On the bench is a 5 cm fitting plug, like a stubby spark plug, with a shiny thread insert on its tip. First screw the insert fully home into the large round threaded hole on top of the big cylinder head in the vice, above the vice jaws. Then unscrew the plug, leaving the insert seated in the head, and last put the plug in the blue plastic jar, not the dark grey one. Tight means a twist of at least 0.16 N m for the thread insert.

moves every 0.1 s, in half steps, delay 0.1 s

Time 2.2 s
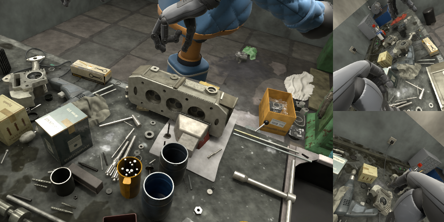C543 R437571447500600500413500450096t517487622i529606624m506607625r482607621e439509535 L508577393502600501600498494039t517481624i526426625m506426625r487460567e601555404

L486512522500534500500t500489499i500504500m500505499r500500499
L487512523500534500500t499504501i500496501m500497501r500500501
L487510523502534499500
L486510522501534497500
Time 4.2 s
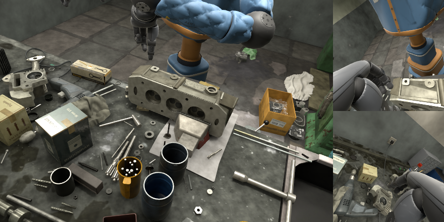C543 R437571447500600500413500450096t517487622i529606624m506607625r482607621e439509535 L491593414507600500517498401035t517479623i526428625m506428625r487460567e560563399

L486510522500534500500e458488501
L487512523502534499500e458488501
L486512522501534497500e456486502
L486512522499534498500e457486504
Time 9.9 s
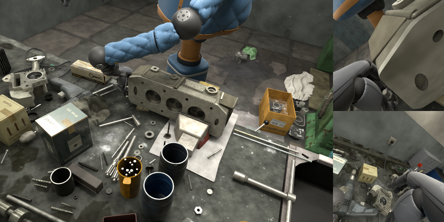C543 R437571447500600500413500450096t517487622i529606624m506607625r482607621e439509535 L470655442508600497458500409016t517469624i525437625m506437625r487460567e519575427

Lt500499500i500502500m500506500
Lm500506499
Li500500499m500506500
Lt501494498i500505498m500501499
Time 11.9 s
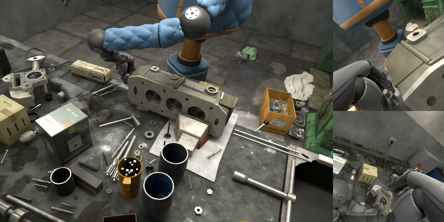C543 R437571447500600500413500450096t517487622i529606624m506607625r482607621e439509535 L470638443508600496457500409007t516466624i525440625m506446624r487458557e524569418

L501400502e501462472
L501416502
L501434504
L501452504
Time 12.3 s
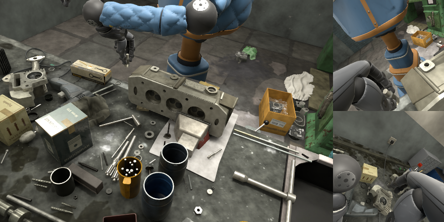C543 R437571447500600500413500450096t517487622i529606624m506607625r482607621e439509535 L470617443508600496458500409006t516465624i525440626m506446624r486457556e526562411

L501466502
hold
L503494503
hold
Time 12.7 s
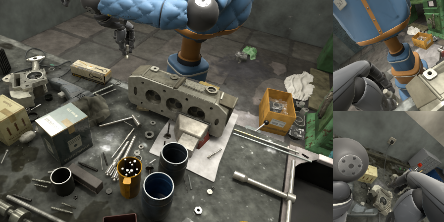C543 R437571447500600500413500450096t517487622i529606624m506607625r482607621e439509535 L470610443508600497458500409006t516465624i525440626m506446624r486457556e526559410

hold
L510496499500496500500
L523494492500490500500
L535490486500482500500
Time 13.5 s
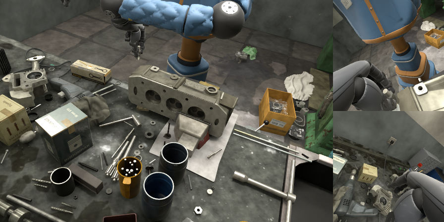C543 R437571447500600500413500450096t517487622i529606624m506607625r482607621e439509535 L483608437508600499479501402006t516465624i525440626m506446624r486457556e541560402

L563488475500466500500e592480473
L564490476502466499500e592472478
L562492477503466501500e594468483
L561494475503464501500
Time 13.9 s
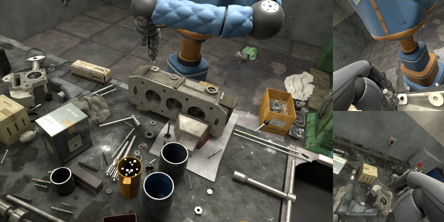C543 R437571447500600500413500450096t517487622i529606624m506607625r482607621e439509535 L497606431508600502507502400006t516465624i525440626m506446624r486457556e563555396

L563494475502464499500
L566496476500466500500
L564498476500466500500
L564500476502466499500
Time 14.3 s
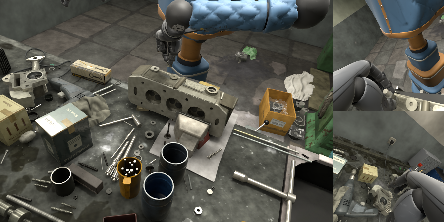C543 R438571447500600500413500450096t517487622i529606624m506607625r482607621e439509535 L511606425506600505533502406006t516465624i525440626m506446624r486457556e584545395

L563500475503466501500
L563500475501464502500
L564502476500466500500t503484495i499513495m500504498
L564504476502466499500
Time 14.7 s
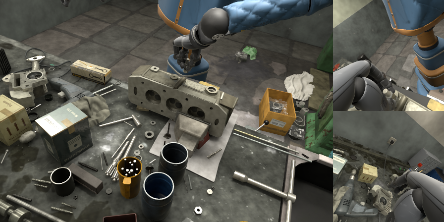C543 R437571447500600500413500450096t517487622i529606624m506607625r482607621e439509535 L525606419504600507558504419006t516465624i525440626m506446624r486457556e601528398

L563504475502466499500
L562504477500466500500
L558504478500468500500
L551504481500474500500
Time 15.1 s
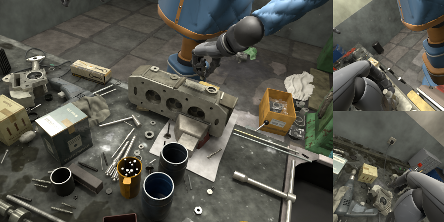C543 R437571447500600500413500450096t517487622i529606624m506607625r482607621e439509535 L539608413502600509577504437006t516466624i525440625m506446624r486457556e609513404

L542502486500478500500
L529500492500484500500
L521500495500492500500
L512498498500496500500
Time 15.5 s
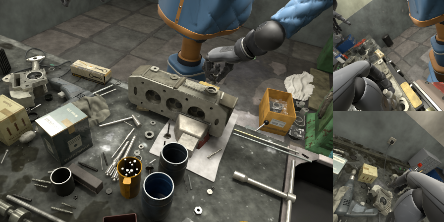C543 R437571447500600500413500450096t517487622i529606624m506607625r482607621e439509535 L547609410500600509586505449006t516466624i525440625m506446624r486457556e614507408

hold
hold
hold
L497506503
L495514504503500501500
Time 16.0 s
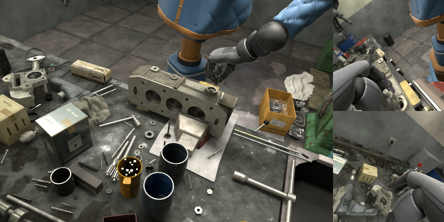C543 R437571447500600500413500450096t517487622i529606624m506607625r482607621e439509535 L548609410500600509587505450006t516466624i525440625m506446624r486457556e615507409

L497518503
L497518503
L497516505500500500500
R501496504 L499512504
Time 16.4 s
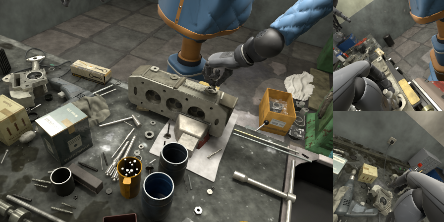C543 R437571447500600500413500450096t517487622i529606624m506607625r482607621e439509535 L547613410499599511587506450006t516466624i525440625m506446624r486457556e613510407

L501508502
L501504504
L501500504
hold
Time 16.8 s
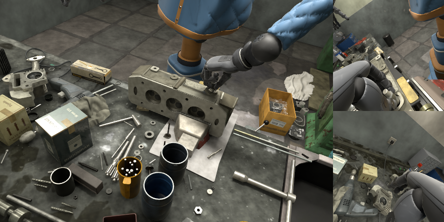C543 R437571447500600500413500450096t517487622i529606624m506607625r482607621e439509535 L546616410500599511587506450006t516466624i525440625m506446624r486457556e612512406

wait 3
L501498502
hold
L501498504
L501498504
L501500504
Li499513495m500503499
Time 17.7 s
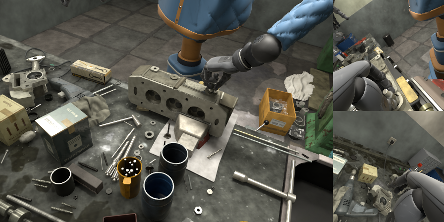C543 R437571447500600500413500450096t517487622i529606624m506607625r482607621e439509535 L546617410500599511587506450006t516466624i525440625m506446624r486457556e612513406

L501500502
hold
L501500504
hold
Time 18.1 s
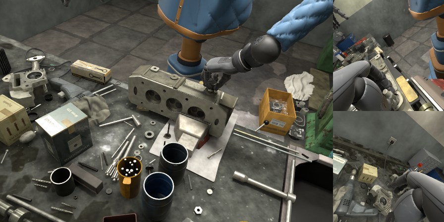C543 R438571447500600500413500450096t517487622i529606624m506607625r482607621e439509535 L546617410499599511587506450007t516466624i525441625m506446624r486457556e612513406

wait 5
L503502503t505474490i499517493m500507497r500500501
Lt507463482i498523490m500513494
Lt507463481i498524489m500513493
Lt507462481
L501502504500502500500i498525489m500512494
hold
Li498526488m500507496r500500499
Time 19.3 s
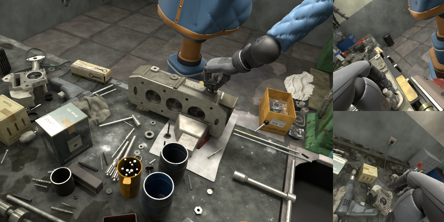C543 R438571447500600500413500450096t517487622i529606624m506607625r482607621e439509535 L546617410499599511586506450003t516464623i525440625m506450622r486457557e612513406

Li498528487m500501500
L500500506500504500500
L500500506500506500500
L499502504500512500500
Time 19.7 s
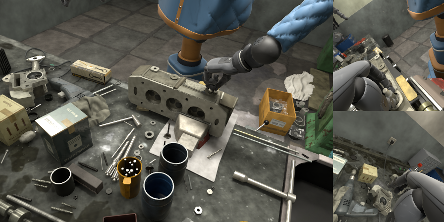C543 R438571447500600500413500450096t517487622i529606624m506607625r482607621e439509535 L547617409500599511586506449000t516463623i525439626m506454621r486457556e612513406

L499502504500522500500m500500501
L500500506500536500500
L500502506500550500500
L500502506500568500500
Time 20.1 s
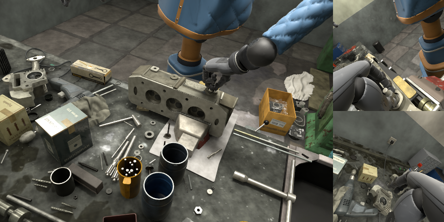C543 R437571447500600500413500450096t517487622i529606624m506607625r482607621e439509535 L546617409502599511573506432001t518463623i525438626m506454621r486457556e610516404

L500502506499582498500i498530485m500497501
L500500506499588498500
L498500507500592500500t502466482i497531485m500495503
L499500509500592500500
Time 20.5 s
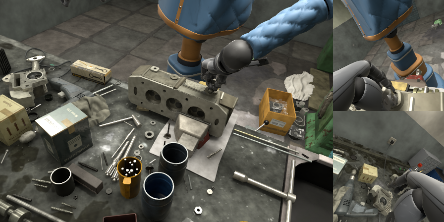C543 R438571447500600500413500450096t517487622i529606624m506607625r482607621e439509535 L546618409508599508522506403000t522461623i525438626m506456620r486457556e604526399

L501500508498592501500t498468482m500495503
L503500509498594501500
L503500509500594500500
L505500509499594498500t496468482i497532484m500493504
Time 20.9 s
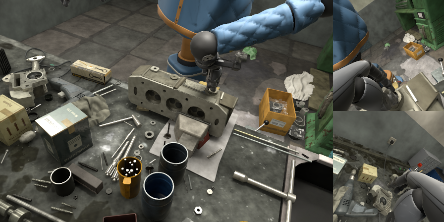C543 R437571447500600500413500450096t517487622i529606624m506607625r482607621e439509535 L546618409510599501454506411000t523460623i525438626m506456620r486457556e594538396

L507500508499594498500
L508500506500594500500e465524497
L508500506500592500500t495468482e474516498
L509500503499582498500m500492505
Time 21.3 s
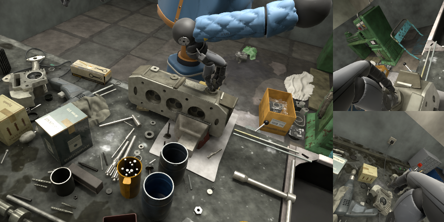C543 R437571447500600500413500450096t517487622i529606624m506607625r482607621e439509535 L545618410508599494408505461000t523460623i525438626m506456620r486457556e586545395

L509500501499568498500
L509500501499540498500t494468482m500491505
hold
L508500499501504497500
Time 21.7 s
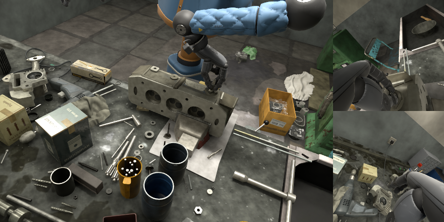C543 R437571447500600500413500450096t517487622i529606624m506607625r482607621e439508535 L545618410505599490400505499000t522461623i525438626m506456620r486457556e584547395

hold
Lt494468483i497532484
hold
L503498501500500500500
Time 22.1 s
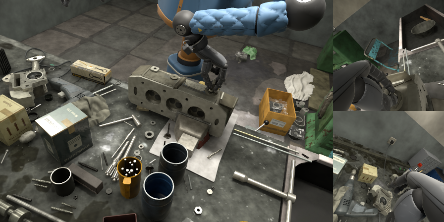C543 R437571447500600500413500450096t517487622i529606624m506607625r482607621e439508535 L545618410505599491400505500000t521461623i525438626m506456620r486457556e584547395

Lt493468482
L503498501
hold
L501496502500500500500t492468482i497531485m500493505
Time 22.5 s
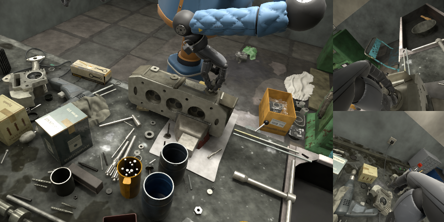C543 R438571447500600500413500450096t517487622i529606624m506607625r482607621e439508535 L545618410505599491400505499000t521460623i525438626m506455620r486457556e584547395

hold
Li497530486
Lt509469483i498527488m500508494
Lt509470483m500508494
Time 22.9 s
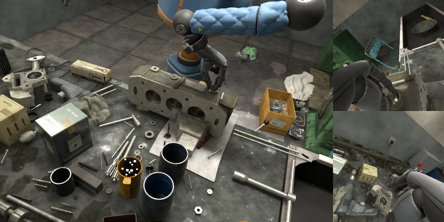C543 R438571447500600500413500450096t517487622i529606624m506607625r482607621e439508535 L545617411505600491400505498000t513459622i525437626m506453621r486457556e584547395

L502500499t507478488i498521492m500505496
L506500498t502493496i499507498m500499500
L509500497497498499500t500503499i500499500m500496502
L508500497497492499500t500503499i500498500m500494502
L508498497499480498500t500503499i500497500m500493503
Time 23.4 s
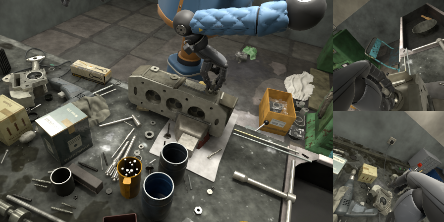C543 R437571447500600500413500450096t517487622i529606624m506607625r482607621e439509535 L545618411506599491400505498002t514463621i525436626m506453620r486457556e584547395

L505498496500466500500t500503500i500497500m500493503
L505496496501450502500t500505501i500495500m500488503r500501502
L505496496504428505500t502509502i500496499m500481504r500501505
L505498496504408505500t503509502i500500499m500480503r500503507
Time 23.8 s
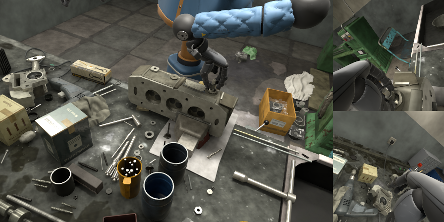C543 R437571447500600500413500450096t517487622i529606624m506607625r482607621e439509535 L546618411507600495406505467013t514468621i525432626m506444623r487458557e585545395

L504498499502398506500t503505502m500485502r500502507
L503496501500398506500t502501501m500497501r500501505
L503494501500400506500i500502500m500504500r500500504
L503496503497398505500t500498500
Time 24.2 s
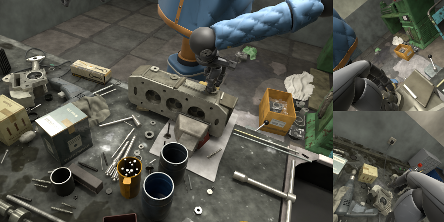C543 R438571447500600500413500450096t517487622i529606624m506607625r482607621e439508535 L546618410504600500455502411027t517474623i525433625m506428625r487460565e594537396

L503498503497398505500t500499500
L503496503497400505500t500499500m500502499
L501496504497398503500t500499500
L501496504499398503500e539442527
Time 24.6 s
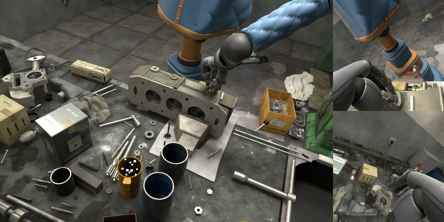C543 R437571447500600500413500450096t517487622i529606624m506607625r482607621e439509535 L547618410501600500530500405023t517473623i525434625m506433625r487460567e605523400

L501498504499400503500
L501498504499400503500
L504498505500398500500
L503498503500398500500
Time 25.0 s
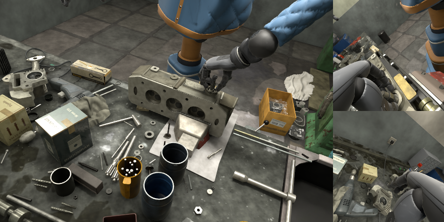C543 R438571447500600500413500450096t517487622i529606624m506607625r482607621e439508535 L547618410500600500589500454022t517473623i525434625m506434624r487460567e612511406

L499496504500402500500e503478509
L497494503499406503500e483480493
L497496503499418503500
L501498502498432501500
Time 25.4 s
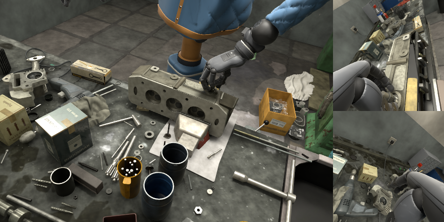C543 R438571447500600500413500450096t517487622i529606624m506607625r482607621e439509535 L546618411500600501596500526022t517473623i525434625m506434624r487460567e613505408

L503498501497460499500
hold
hold
L501498502500500500500
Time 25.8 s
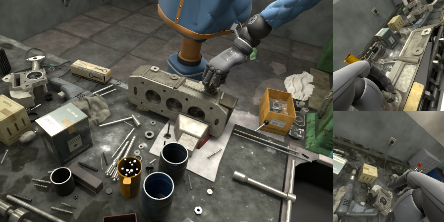C543 R438571447500600500413500450096t517487622i529606624m506607625r482607621e439509535 L547618411500600500587500549022t517473623i525434625m506434624r487460567e611507406

hold
Lt500498500i500504499m500502500
Lt500496500i499507499m500504500
L501496504t500496500m500504500
Lt500496500i500505500m500504500
L501498504500502500500t500496500i500499500m500504500
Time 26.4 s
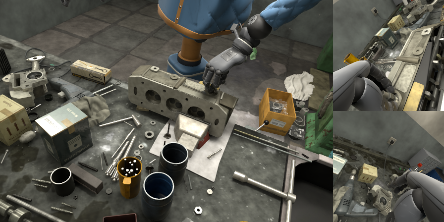C543 R437571447500600500413500450096t517487622i529606624m506607625r482607621e439509535 L546618411500600501587500550015t517470623i525439625m506437624r487460567e611507406

Lt500496500m500504500
Lt500501500m500504500
L501496502t501490497i499508498m500504498r500500499
Lt502480492i499512496m500508495r500500497
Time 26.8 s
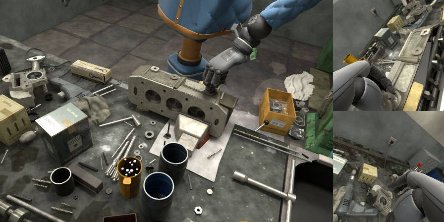C543 R438571447500600500413500450096t517487622i529606624m506607625r482607621e439509535 L547618411500600501587500549012t517468624i525438625m506440625r487460567e611507406

L501496504498502501500t502481493i499511497m500507496
L501496502498506501500t502478492i499511496m500508496r500500497
L501496502500512500500t503476490i499513495m500510495r500500497
L501496502500518500500r500500497
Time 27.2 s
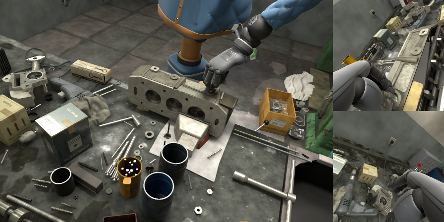C543 R438571447500600500413500450096t517487622i529606624m506607625r482607621e439509535 L547618411500600500589500546007t517465623i525441624m506442623r487460563e611507406

L499496503500532500500r500500497
L499496503501546502500t502477490r500500497
L499494503501554502500t501473488i499515494m500511495
L501494502500558500500t501470486i499517493m500512494r500499498
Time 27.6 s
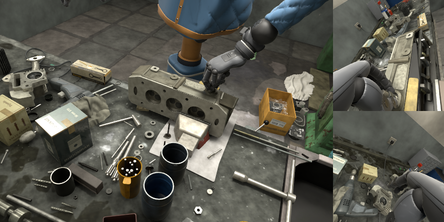C543 R438571447500600500413500450096t517487622i529606624m506607625r482607621e439509535 L547618410500600501598500520006t520464623i525441624m506443623r487460559e611505407

L501496502499562498500t500467483i498519492m500513493r500499498
L501496504500576500500t498468483e529544511
L501496504500592500500t496469484r500499499
L499494504501600502500t493471485i498522490m500511494r500499499
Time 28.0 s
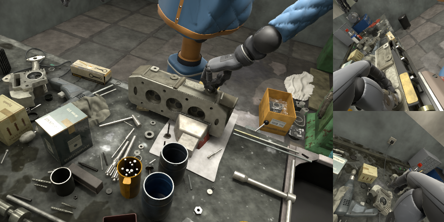C543 R437571447500600500413500450096t517487622i529606624m506607625r482607621e439509535 L547618410500600500594500467003t526461622i525439625m506445622r487459557e617511410

L499492504502602499500
L498492507501604497500t491472486i498524490m500507496r500499499
L496494508500604500500
L496492508500604500500i498525489m500503498
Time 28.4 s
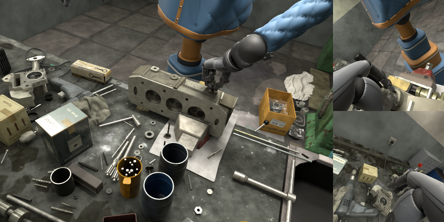C543 R438571447500600500413500450096t517487622i529606624m506607625r482607621e439509535 L547618409500600500543500410000t522460621i525438625m506449621r486458556e611521404

L499492509500604500500
L499494509500604500500
L499494511499604498500t493473486
L501492510499604498500
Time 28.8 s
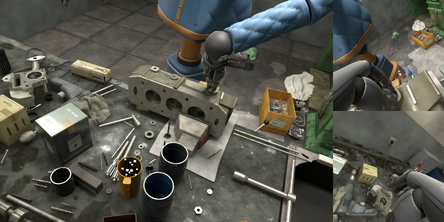C543 R437571447500600500413500450096t517487622i529606624m506607625r482607621e439508535 L546618409500600500467500406000t522460622i525437625m506449621r486457556e599531397

L503492509500606500500
L503494509500606500500e458520489
L504492507500604500500e461514492
L504492507500590500500t492473486m500502499e475512496
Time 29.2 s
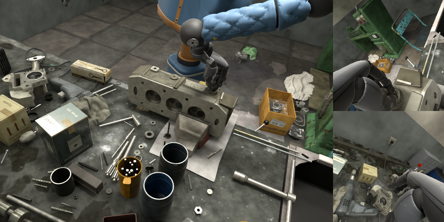C543 R437571447500600500413500450096t517487622i529606624m506607625r482607621e439508535 L545618410500600500409500458000t522460622i525437625m506449621r486457556e589538394

L506492504499572498500e484508497
L506492504499542498500
L505492503500516500500
hold
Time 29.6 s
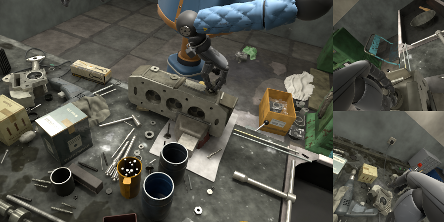C543 R437571447500600500413500450096t517487622i529606624m506607625r482607621e439508535 L545618411500600500400500500002t517461622i525437625m506448622r486457556e585540394

Lt503473487i497530487m500506498
L501498502t505474488i498528488m500511494
hold
hold
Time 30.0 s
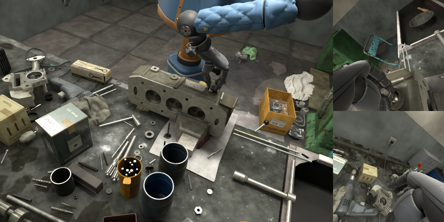C543 R438571447500600500413500450096t517487622i529606624m506607625r482607621e439508535 L545618411501600500400501501000t510459621i525439625m506449622r486457556e585540394

hold
L501498502500500500500t507473487i498528488
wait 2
Lt507474487m500509495
Lt508474487i498528487m500508495
L501496502t504487494i499515495m500503498
L502494499499496503500t500502499i500500501m500498500
L502494499499490503500t500503499i500499500m500496501
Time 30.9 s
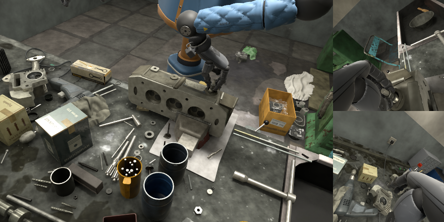C543 R437571447500600500413500450096t517487622i529606624m506607625r482607621e439509535 L546618411501600501400501501000t511461621i525439626m506450622r486457556e584540394

L502494499498484501500t500504500i500499500m500495501
L502496499498472501500t500503500i500499499m500495501
L504496499498458501500t500503500i500498499
L504498501498438501500t502506501i500496498m500489501r500501504
